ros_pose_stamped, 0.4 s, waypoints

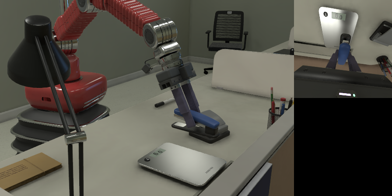R 769 -419 137, 44 -12 -89, 26 97 0, 35. Camera 977 -1303 502, -35 88 -31, 93 37 -1
pose: {position: {x: 0.7692, y: -0.4194, z: 0.1372}, orientation: {x: 0.129, y: 0.964, z: -0.030, w: 0.233}}
gripper: {position: 0.0355}

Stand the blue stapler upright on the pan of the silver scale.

pose: {position: {x: 0.7636, y: -0.4586, z: 0.0817}, orientation: {x: 0.120, y: 0.965, z: -0.028, w: 0.233}}
gripper: {position: 0.0000}
